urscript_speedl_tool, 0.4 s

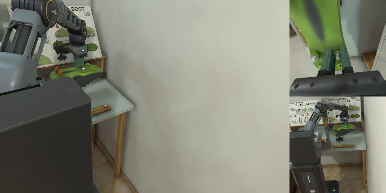R -283 476 929, 0 100 0, -65 0 76, 16. Base. Camera 689, 8 57 82, 99 -14 0

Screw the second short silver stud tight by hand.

speedl(in_tool([0.000, 0.001, 0.000, 0.00, 0.01, 1.78]), a=5)
rq_move(228)
set_base([0.000, 0.000, 0.000])
